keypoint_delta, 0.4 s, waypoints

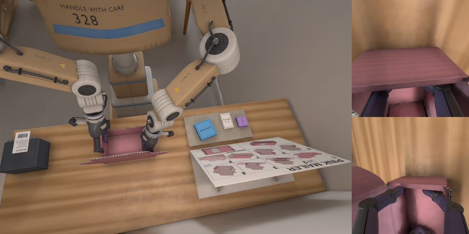R -231 683 156, -4 90 -44, -1 44 90, 35, tips 0 -21 144, 0 31 147. L -82 737 169, -29 94 -16, 20 -10 -97, 0, tips 0 4 144, 0 -5 145. Base. Camera 754, 7 92 38, 100 -7 0

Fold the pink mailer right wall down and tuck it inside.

R496500499499496492498504511t500490501i500500500 L501513504502502504502501504t500471480i500541469 B500500500
